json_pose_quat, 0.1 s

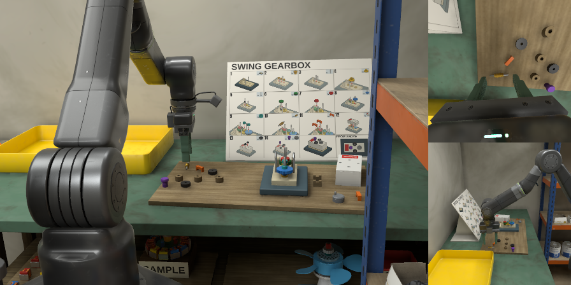R 585 276 54, 0 -1 -100, -79 -61 1, 58. Base. Camera -322 -582 467, 73 61 -30, 63 -77 -4
{"arm": {"position": [0.585, 0.276, 0.054], "rotation": [0.003, 0.898, -0.441, -0.001], "gripper": 0.058}, "base": [0.000, 0.000, 0.000]}

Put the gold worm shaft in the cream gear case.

{"arm": {"position": [0.586, 0.278, 0.050], "rotation": [-0.001, 0.896, -0.444, 0.000]}}
